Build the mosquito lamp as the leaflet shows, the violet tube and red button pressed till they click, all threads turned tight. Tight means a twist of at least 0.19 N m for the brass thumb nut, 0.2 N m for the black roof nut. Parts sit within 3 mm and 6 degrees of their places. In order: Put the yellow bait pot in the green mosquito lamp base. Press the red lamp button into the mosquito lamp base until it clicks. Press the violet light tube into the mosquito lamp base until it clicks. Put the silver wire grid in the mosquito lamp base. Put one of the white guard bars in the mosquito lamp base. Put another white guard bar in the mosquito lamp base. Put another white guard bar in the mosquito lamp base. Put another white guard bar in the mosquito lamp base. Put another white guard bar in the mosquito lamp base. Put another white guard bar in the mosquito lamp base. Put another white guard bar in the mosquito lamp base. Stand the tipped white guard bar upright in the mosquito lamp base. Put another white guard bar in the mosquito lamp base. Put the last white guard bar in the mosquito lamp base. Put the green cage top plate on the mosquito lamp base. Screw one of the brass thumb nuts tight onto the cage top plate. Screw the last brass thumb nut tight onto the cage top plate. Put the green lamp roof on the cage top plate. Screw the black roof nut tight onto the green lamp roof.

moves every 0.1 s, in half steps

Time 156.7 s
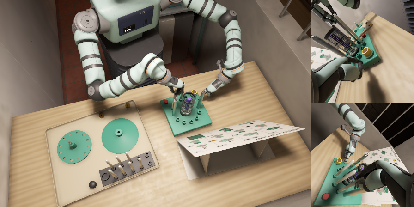C562 R523701375500600499598500482002t513532605i520547605m505546606e440698375 L570740393497600498577503564000t528435580i525407602m505466554e595694479

hold
Li498515503
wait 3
Li498516504
hold
hold
Li498517504
R500504500t499508498i499495499m500496499
R500510500t499511496i499494498m500495498
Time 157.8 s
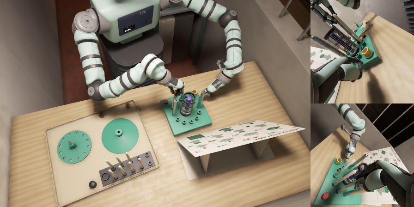C562 R523702374500600499598500482001t512532605i520547605m505546606e440699375 L570740393497600498577503564000t528435580i524408602m505466554e595694479

R499512502t499511496
R499510502t500511496
Rm500494497 Li498517505
hold
hold
hold
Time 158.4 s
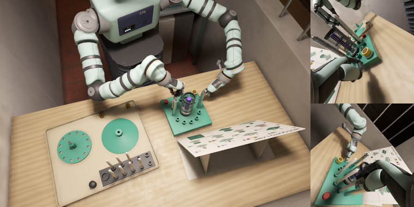C562 R523704374500600499598500482001t512533605i521546605m505546606e439701375 L570740393497600498577503564000t528435580i524408602m505466554e595694479

Li499515504
hold
Li499516504
Rt500507498i499496499m500496498
R500498500500502500500t500502500i500499500m500499500 Li498516503
Rt500499500i500501500m500501500
R500498500500504500500t500499500i500502500m500502500 Li499515503
Rt500498500i500502500m500502500
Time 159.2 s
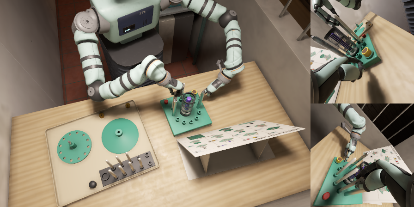C562 R523704374500600499598500480004t512531605i521548605m505548606e439701375 L570740393497600498577503564000t528435580i524408602m505466554e595694479

R501498503500504500500t500498500i500503500m500503500
Rt500494499i500507499m500508499
Rt500491499i499509499m500509499 Li498515504
R500498500i499506500
Rt500496500m500503500
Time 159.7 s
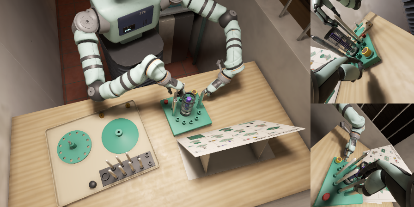C562 R523704374500600499598500478022t512522604i520557605m505557605e439700375 L570740393497600498577503564000t528435580i524408602m505466554e595694479

R500496500500496500500
R500492500500494500500
R500484500500496500500
R499468502
R498450499
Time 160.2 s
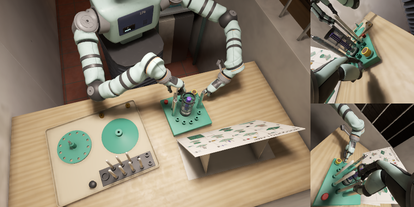C562 R523699374500600499598500481023t512522604i520557605m505557605e440698374 L570740393497600498577503564000t528435580i524407602m505466554e595694479

R494434487e509456486
R484436469 Li499516504
R471460445
R461488424500498500500
R455506413
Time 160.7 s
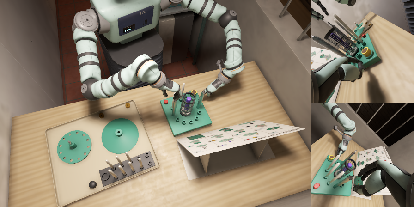C562 R516689360500600500598500482023t512522604i520557605m505557605e437689371 L570740393497600498577503564000t528435580i524407602m505466554e595694479

R452514410e475516499
R452518410e480516501
R452518408e485508501
R454518409 Li498517504
R454518411
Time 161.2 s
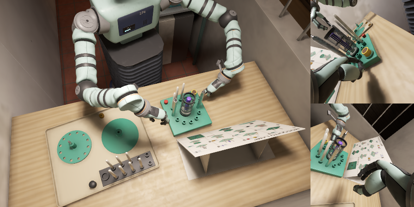C562 R502695335500600500598500483023t512522604i520557605m505557605e430692371 L570740393497600498577503564000t528435580i524408602m505466554e595694479

R454518411
R454518411
R455516412
R459514419
R467512433
